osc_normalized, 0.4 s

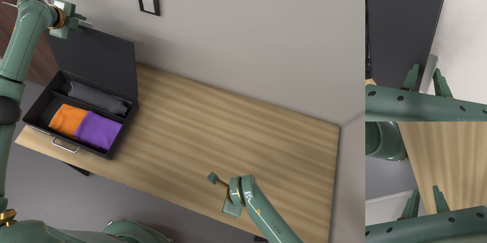R 395 -314 992, 1 0 -100, 100 0 1, 30. L 751 382 1181, 65 0 -76, 76 0 65, 32. Base. Camera 242 -189 1838, 39 13 -91, 36 -93 2

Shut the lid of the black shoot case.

[0.000, 0.000, 0.000, 0.000, 0.000, 0.000, 0.46, -0.088, -0.001, 0.011, -0.008, -0.043, -0.001, 0.42, 0.000, 0.000, 0.000]
